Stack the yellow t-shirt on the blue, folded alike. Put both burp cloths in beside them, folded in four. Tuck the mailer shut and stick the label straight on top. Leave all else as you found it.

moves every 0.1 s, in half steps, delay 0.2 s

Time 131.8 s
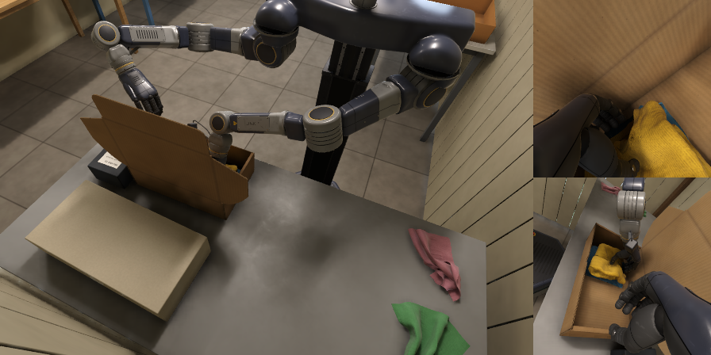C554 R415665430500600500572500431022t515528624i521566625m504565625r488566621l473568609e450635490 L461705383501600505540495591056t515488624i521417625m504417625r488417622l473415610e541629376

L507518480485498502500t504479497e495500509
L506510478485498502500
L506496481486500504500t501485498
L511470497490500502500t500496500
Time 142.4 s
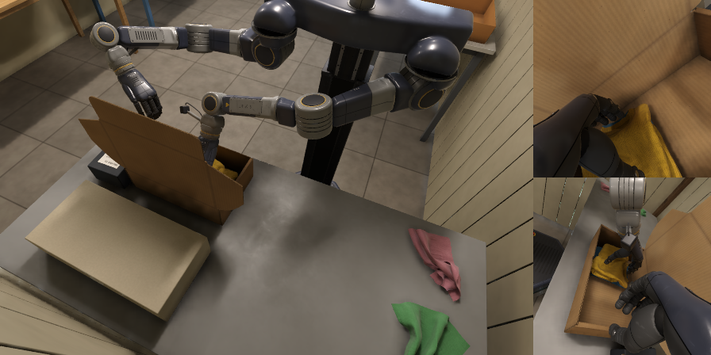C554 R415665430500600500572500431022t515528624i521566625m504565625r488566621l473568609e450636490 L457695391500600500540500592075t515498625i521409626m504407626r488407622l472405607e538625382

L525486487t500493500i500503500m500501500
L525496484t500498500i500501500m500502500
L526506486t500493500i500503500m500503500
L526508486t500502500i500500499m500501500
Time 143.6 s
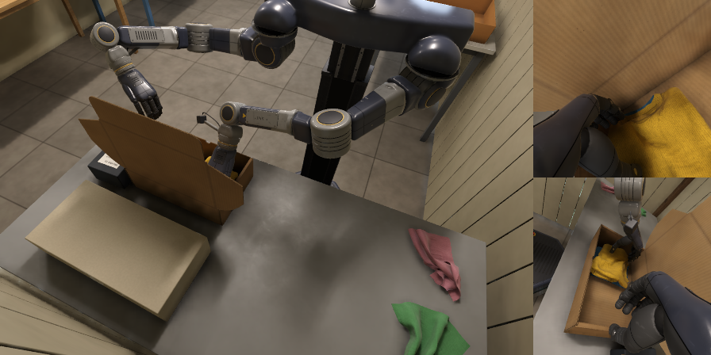C554 R415666429500600500572500431022t515528624i521566625m504565625r488566621l473568609e450636490 L468699383500600500540500592070t515495625i521411626m504411626r488410622l472408608e544624369

L504518501
L503510500
hold
hold
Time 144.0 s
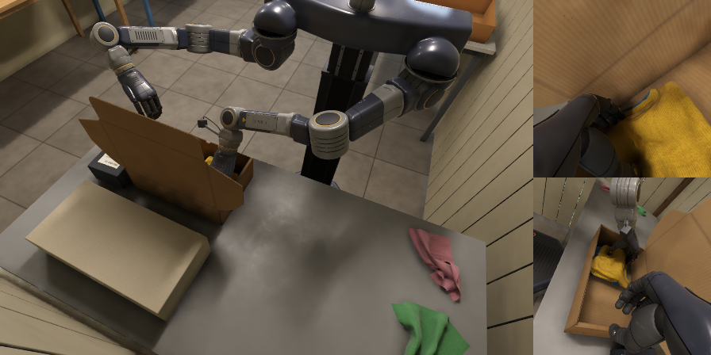C554 R415665429500600500572500431022t515528624i521566625m504565625r488566621l473568609e450636490 L469703383500600500540500592070t515495625i521411626m504411626r488410622l472408608e544626369

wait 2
L501500501t500500499
L501502501
L503504503
hold
L503500500
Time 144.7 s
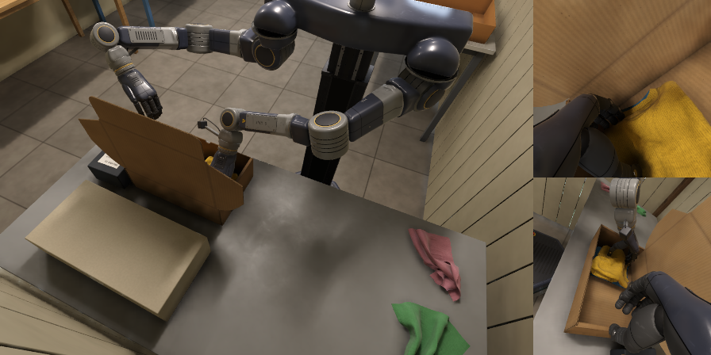C554 R415665430500600500572500431022t515528624i521566625m504565625r488566621l473568609e450636490 L469703383500600500540500592070t515496624i521411626m504411626r488410622l472408608e544626369

hold
Lt501500501
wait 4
L503500503t500508500i500493500m500493500r500493500l500495498
Lt501518498i500486500m500484500r500485500l500488495
L503500505t501520496i500487499
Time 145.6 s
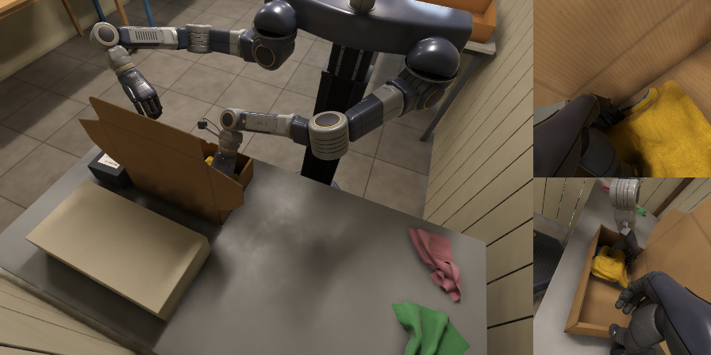C554 R415665430500600500572500431022t515528624i521566625m504565625r488566621l473568609e450636490 L469703383500600500540500592071t515496625i521410626m504410626r488409622l472408608e544626369

Lt501515495i500493498l500493497
L504498504t500508496
L504500504r500499500
L504500504t499496503
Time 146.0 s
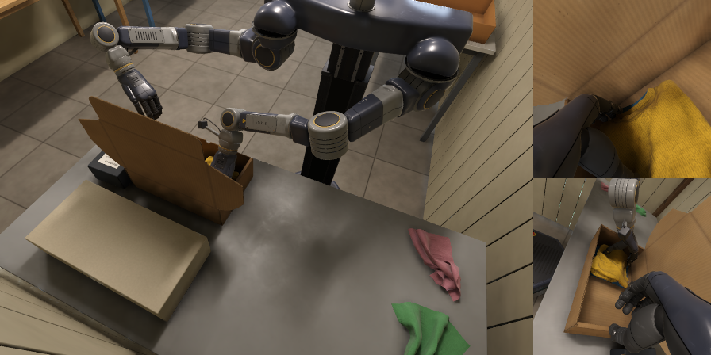C554 R415665430500600500572500431022t515528624i521566625m504565625r488566621l473568609e450636490 L469704384500600500540500592096t516518620i521399626m504395626r487395622l472397603e544627370

L504500504t500494504
L504500504t499494503
L504502504t499495502
L504502504
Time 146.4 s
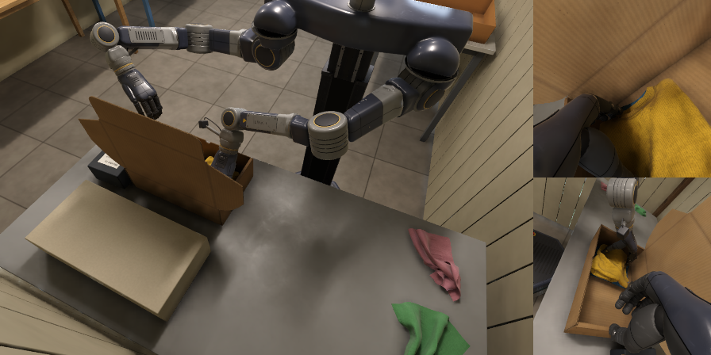C554 R415665430500600500572500431022t515528624i521566625m504565625r488566621l473568609e450636490 L469704384500600500540500592096t516513623i521399626m504395626r487394622l472398603e544627370

L504502504t499498501
L504502504
L504500504
L504500504
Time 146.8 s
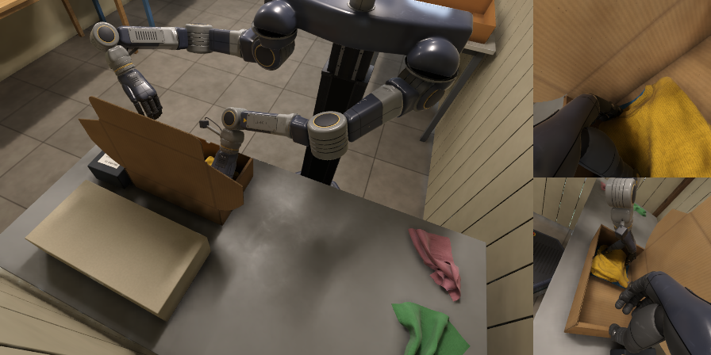C554 R415665430500600500572500431022t515528624i521566625m504565625r488566621l473568609e450636490 L470704385500600500540500592096t515511623i521399626m504395626r487394622l472398603e544627370

L503500503
Lt499500500
hold
Lt499501500
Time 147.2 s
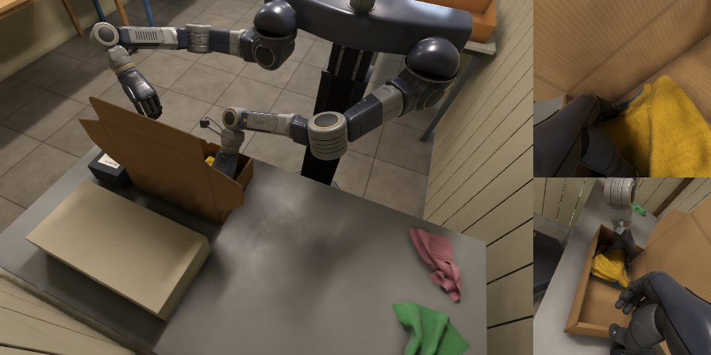C554 R415665430500600500572500431022t515528624i521566625m504565625r488566621l473568609e450636490 L470705385500600500540500592096t515510624i521399626m504395626r487394622l472398603e544627370

hold
L503494500
L501480501t499501500
L501470501
L501466501t500501500
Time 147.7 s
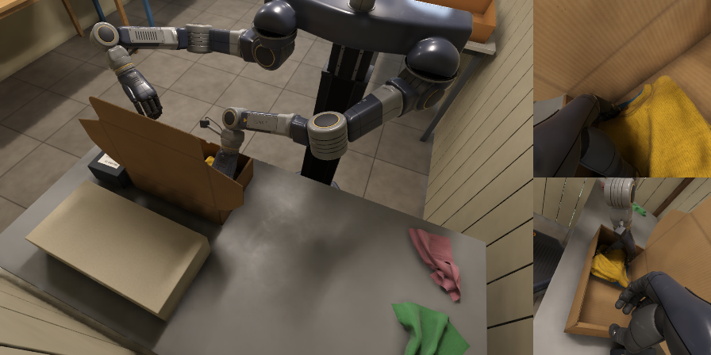C554 R415665430500600500572500431022t515528624i521566625m504565625r488566621l473568609e450636490 L470703385500600500540500592096t515511623i521399626m504395626r487394622l472398603e544626370

L506458500
L511438497e509462484
Re499498499 L518422498e510454482
L521416497e515452481
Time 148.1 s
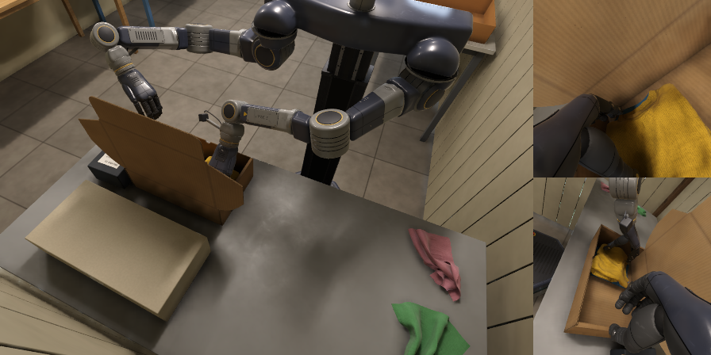C554 R415665430500600500572500431022t515528624i521566625m504565625r488566621l473568609e450636490 L471693385500600500540500592096t514512623i521399626m504395626r487394622l472397603e545621367

L521416497e516454482
L520416496e516456485
L518432498e511466491
L511464499
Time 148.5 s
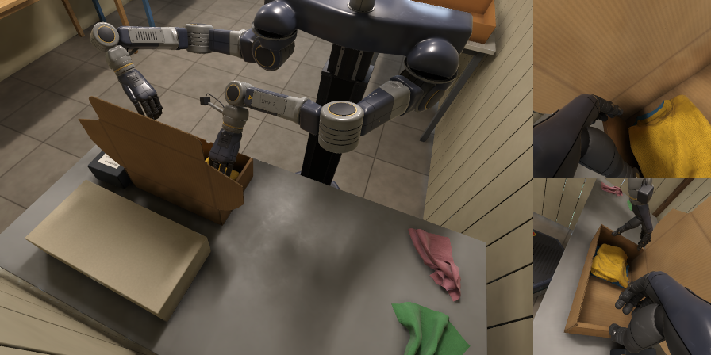C554 R415665430500600500572500431022t515528624i521566625m504565625r488566621l473568609e450636490 L474677384499600500540500592096t515512623i521399626m504395626r487394622l472397603e548610363

hold
hold
hold
R510496495500510500500t500492500i500507500m500508500r500508500l500507500 L538496494500504500500t500492502i500503500m500506500r500506500l500506503
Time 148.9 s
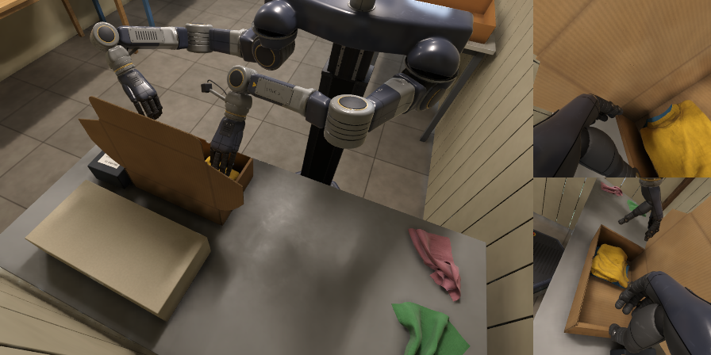C554 R415665430500600500572500431022t515528624i521566625m504565625r488566621l473568609e450636490 L476670384500600500540500592096t515512623i521399626m504395626r487394622l472397603e549608362

R515496489500520500500t500484500i500516500m500515500r500515500l500515500 L574492483500508500500t500487502i500509500m500511500r500511500l500510505e548484449
R520494486500522500500t500477500i500522500m500521500r500521500l499521499 L587488478501510501500t500487501i500507499m500511500r500511500l500511505e563478441
R520494486500522500500i500517500m500517500r500517500l500516499 L588488480500512500500i500505498m500511500r500511500l500511503e561484450
R518496486499522501500 L585490483500512500500i500507499m500512500r500511500l500512501e567484452
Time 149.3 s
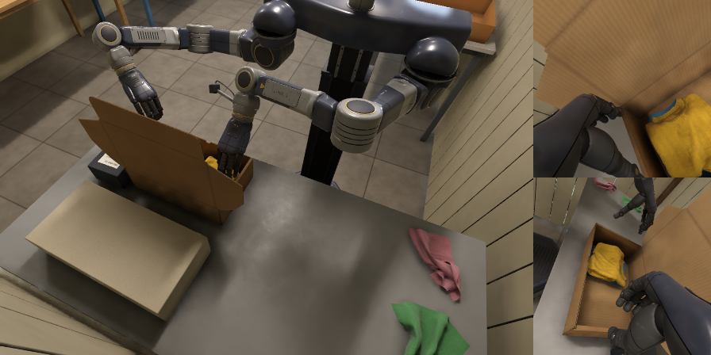C554 R417665427501600500564500423053t515513624i521581625m504580625r488581622l472584610e452637492 L488668381499600500545500589078t514500626i521408626m504405626r487404622l472407608e559605353

R515496489499522501500l501502499 L583490483501512499500t500497499i500511500m500512500r500511500l500511500e568486457
R516496488500522500500 L584490481500512497500t500492499i500512500m500512500r500511500l500509499e573484461
R518496486500524500500 L585490480499510499500t500491500i500512500m500511500r500512500l500504500e575488465
R518496486500524500500 L585492483500510500500t500491500i500505500m500506500r500505500l500503500e583486467
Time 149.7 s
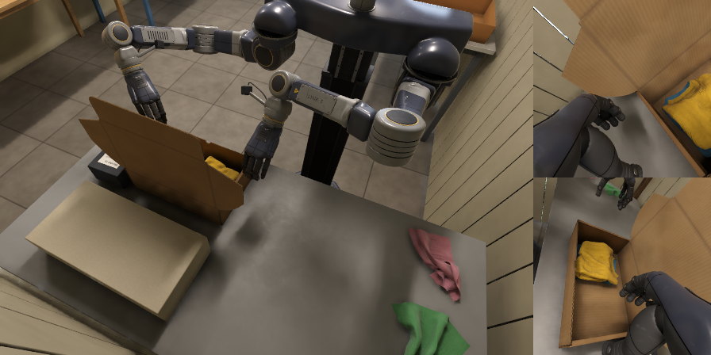C554 R420664425500600500552500414071t515504624i521590625m504590625r488591621l473590609e455640495 L504667377500600500552500585062t515495625i521418626m504418626r488417622l473421609e574602343

R516496488500522500500 L584490481501512499500t500489500i500505500m500504500r500505500l500501500
R516496488500522500500 L584490481501512499500t501496499m500502499
R519496485499522501500 L585492483500510500500t501486497i500510498m500506498e601492483
R530500479499522501500 L588496482500510500500t500498500i500502500m500501500e609494493
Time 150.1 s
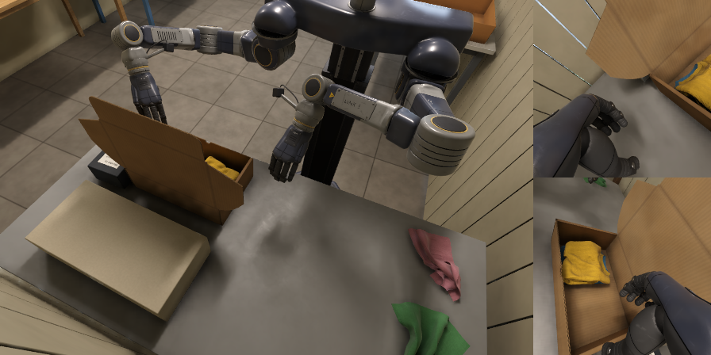C554 R423664422500600500536500407072t515503624i521590625m504590625r488591621l473589609e457642498 L523665373500600500559500580040t515482625i521427626m504427626r488426622l473425609e594599337

R544504469500522500500e512540492 L591502485501512499500t500489499i500504499m500502500e619500499
R548506465500522500500e511562475 L594506485501512499500t500503501i500495501m500498501e630506514
R548506465500522500500e511564467 L594506485500510500500e642532525
R548506465500522500500e509562463 L590506487500510500500e649554537
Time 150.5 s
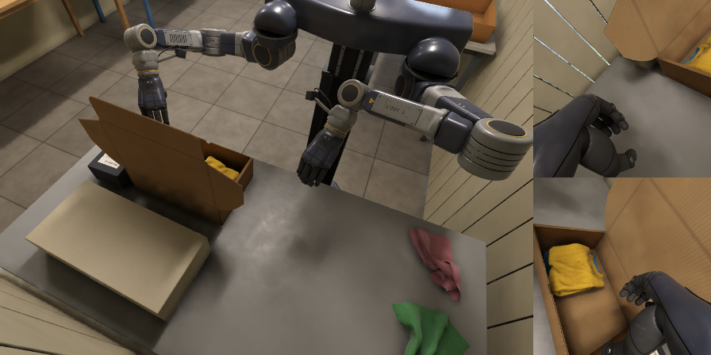C554 R431665415500600500517500401072t515503624i521590625m504590625r488591621l473589609e461650496 L545665369500600501567500574027t515473624i521432625m504430625r488427622l473425609e621599337

R545504468500520500500e509554463 L562502491500508500500m500499500e608540538
R527502482500512500500e506532476 L525500496
hold
R499500501
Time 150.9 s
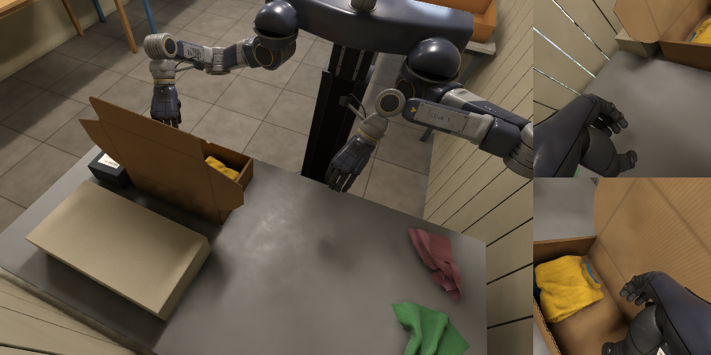C554 R440666408500600500503500400072t515503624i521590625m504590625r488591621l473589609e463661489 L558665367499600500571500571035t515478624i521428626m504428625r488427622l473425609e644607344

hold
R507498498500502500500 L505500497
R523502486500510500500 L517502472500502500500
R541506472500516500500 L527504446
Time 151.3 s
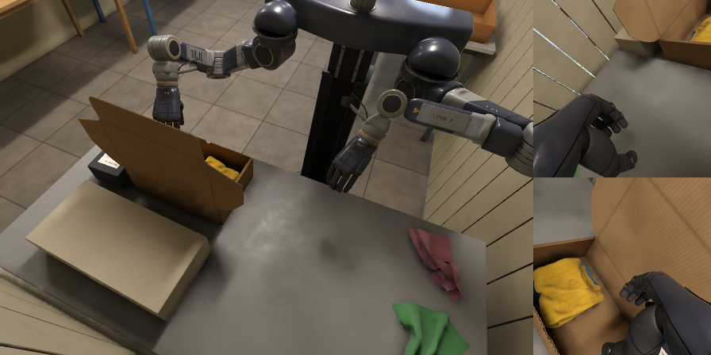C554 R440666408500600500502500400072t515503624i521590625m504590625r488591621l473589609e462661489 L558665366500600500571500571035t515478624i521428626m504428625r488427622l473425609e644607344

R550506465499518501500 L533506436499504501500
R552506463499518501500 L533506433
R550508465499518499500 L532506435500504500500e555506555
R549508466500520500500 L530506436499504499500
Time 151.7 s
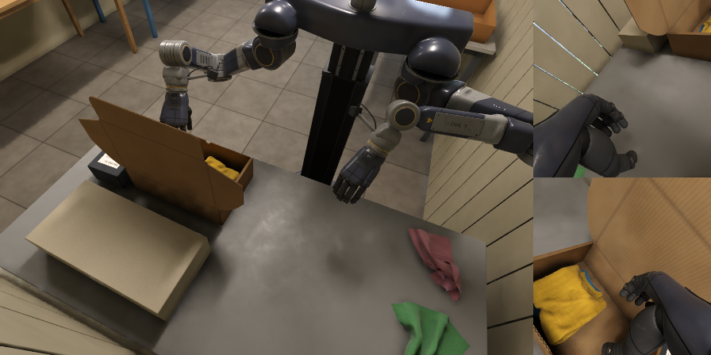C554 R450668400500600500489500401072t515503624i521590625m504590625r488591621l473589609e463664486 L564667353500600500573500569035t515478624i521428626m504428625r488427622l473425609e661612356

R549508466500520500500e483500474 L529506435497504500500
R546510466500518500500 L532508437500504500500
R541518472500514500500 L548506446500504500500
R536526478499510499500 L561506456499506501500
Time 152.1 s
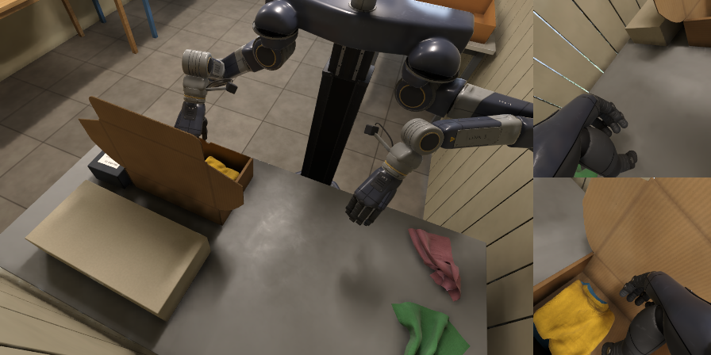C554 R460670392500600500474500403072t515503624i521590625m504590625r488591621l473589609e460665480 L571669338500600500575500566035t515478624i521428626m504428625r488427622l473425609e669613365

R533530481499510499500 L567506461499506501500e536512562
R532532483500510500500 L569508462499506499500e524506551
R530534481500508500500 L569508459499506499500
R530534479500508500500 L567506458500506500500
